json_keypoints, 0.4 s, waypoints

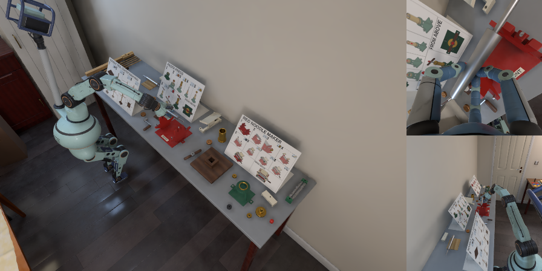R 353 -607 175, 57 -2 -82, -82 -5 -56, 16, tips 0 -26 147, 7 8 142, -7 8 142. Base. Camera -334 -1669 1396, 44 48 -76, 72 -70 -2
{"arm": {"points": [285.1, -604.7, 273.6, 367.6, -605.9, 184.7, 338.3, -607.7, 164.6], "thumb": [0.0, -26.0, 146.7], "index": [7.5, 7.8, 142.1], "middle": [-7.0, 8.0, 142.2]}, "base": [0.0, 0.0, 0.000]}

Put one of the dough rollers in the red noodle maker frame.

{"arm": {"points": [282.9, -609.6, 255.3, 359.7, -609.8, 162.5, 342.8, -609.8, 150.8], "thumb": [0.0, 2.0, 131.8], "index": [7.4, -9.2, 137.1], "middle": [-7.7, -9.0, 137.3]}, "base": [-0.1, 0.1, 0.000]}
